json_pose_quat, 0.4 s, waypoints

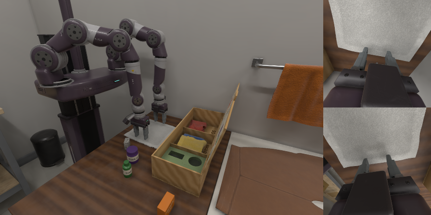R 330 38 36, 2 2 -100, 100 1 2, 53. L 332 241 36, 3 0 -100, -100 2 -3, 53. Base. Camera 792 -530 532, -46 79 -41, 87 50 -1
{"right": {"position": [0.330, 0.038, 0.036], "rotation": [0.001, 0.703, 0.711, 0.014], "gripper": 0.053}, "left": {"position": [0.332, 0.241, 0.036], "rotation": [0.012, -0.701, 0.713, -0.009], "gripper": 0.053}, "base": [0.000, 0.000, 0.000]}

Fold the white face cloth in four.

{"right": {"position": [0.329, 0.039, 0.017]}, "left": {"position": [0.332, 0.240, 0.017], "rotation": [0.015, -0.700, 0.714, -0.007]}}
